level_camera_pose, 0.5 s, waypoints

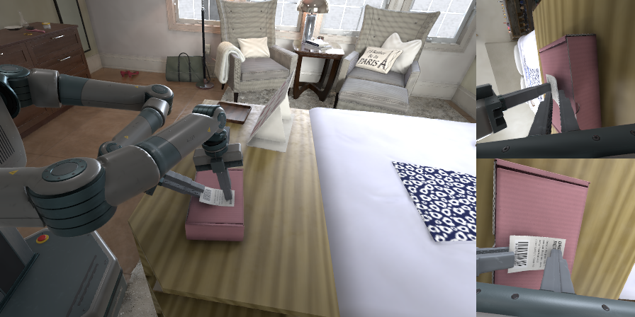R -6 562 587, 21 98 0, 98 -21 -1, 0. L -95 551 588, 90 43 -2, -43 90 0, 13. Base. Camera 641, 2 59 81, 100 -4 0
R498640397521598500598479499000 L476638397590543498457590500013 B500500500

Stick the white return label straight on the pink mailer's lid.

R490642397510599500599490499000 L466623414591542499458591500040
